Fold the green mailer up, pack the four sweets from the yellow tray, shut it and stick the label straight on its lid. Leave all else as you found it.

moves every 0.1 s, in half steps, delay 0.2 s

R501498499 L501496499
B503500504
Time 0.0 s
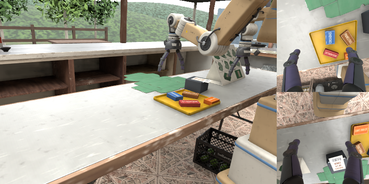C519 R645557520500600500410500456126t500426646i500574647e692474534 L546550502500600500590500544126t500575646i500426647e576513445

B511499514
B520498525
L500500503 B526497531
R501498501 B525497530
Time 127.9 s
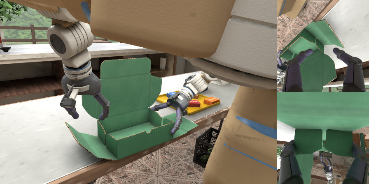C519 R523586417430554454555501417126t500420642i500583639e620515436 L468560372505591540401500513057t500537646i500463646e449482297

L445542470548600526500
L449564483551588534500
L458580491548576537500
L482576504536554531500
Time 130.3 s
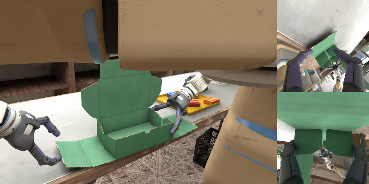C519 R523586416430555454555501417126t500420642i500583640e620515436 L448578362535573558470450581057t500537646i500463646e446498276

hold
L503498500
L508494506503504506500e498492510
L536478534515530530500
L566462564528558557500
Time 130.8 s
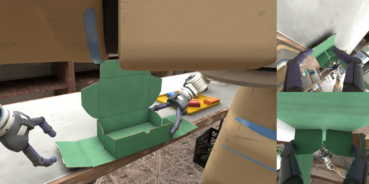C519 R523586416430555454555501417126t500420642i500583640e620515436 L446578361535573558471450581057t500537646i500463646e446497275

L580468573533566565500
L583484564532560561500
L582504554528554557500
L579516549525548551500
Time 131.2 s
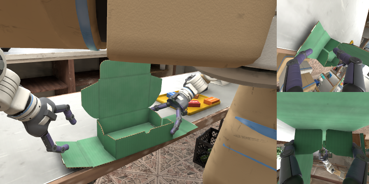C519 R523586416430555454555501417126t500420642i500583640e620515436 L455573370532574559508436576057t500537646i500463646e446493281

L569522542519536540500
L560522536512524527500e509510552
L546518527507512513500
L537510520
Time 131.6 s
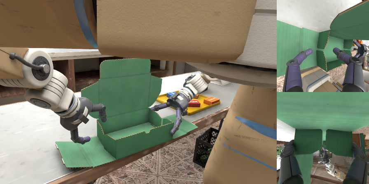C519 R523586416430555454555501417126t500420642i500583640e620515436 L473576383525573563561437549057t500537646i500463646e447495291

L528504514
L521502510
L517500509
L513498507i500501500
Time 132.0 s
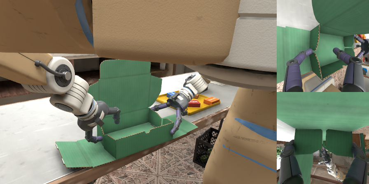C519 R523586416430555454555501417126t500420642i500583640e620516436 L480579388525573564567440543057t500537646i500463646e449496298

L508498503i500502500
hold
Li500503500
hold
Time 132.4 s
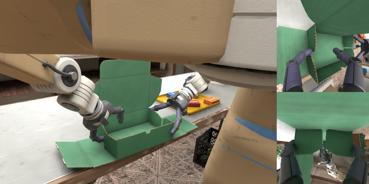C519 R523586416430555454556501417126t500420642i500583640e620515436 L483579390524573564567440543059t500537646i500461646e449497300

hold
L493496490500498500500i500503500
L487496482500496500500
L497496469
L513498465
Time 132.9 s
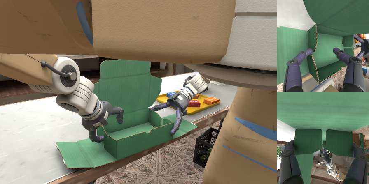C519 R523586416430555454556501417126t500420642i500583640e620515436 L482579388524573564567440544057t500537646i500463647e449497300

L520500475
L518500493
L516500502
L516500504
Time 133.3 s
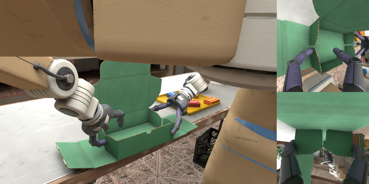C519 R523586416430555453556501417126t500420642i500584639e619515436 L484579383523573564566440544057t500537646i500464647e448497295

L511498506i500499500
L508498506
L506498503
hold
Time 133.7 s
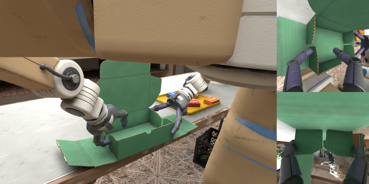C519 R523586416430555453556501417126t500420642i500584639e619515436 L486580384523573564566440544056t500537646i500464647e448498297

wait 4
L500496497
hold
hold
hold
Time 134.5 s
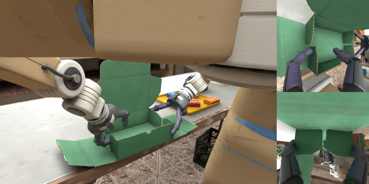C519 R523586416430555453556501417126t500420642i500584639e619515436 L487580385523573564566440545057t500537646i500463647e448498297

L489492489
L475482477499496499500
L451454467486484486500
Re494504497 L431430461473472470500e493438459
